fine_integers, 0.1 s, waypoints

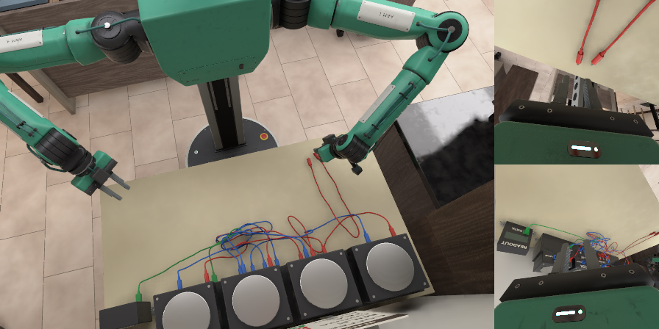R 424 -351 256, 34 36 -87, -72 70 1, 26. L 359 300 78, -48 -15 -87, 31 -95 0, 26. Base. Camera 801 -32 1098, -40 5 -91, 23 97 -4
42447,-35116,25627,-10282,24396,2862,2570,35906,30005,7765,29250,4638,-7849,2637,0,0,0

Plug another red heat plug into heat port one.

42425,-35063,25659,-10280,24395,2865,2570,35918,29948,1649,29249,4639,-7847,2637,53,-42,1
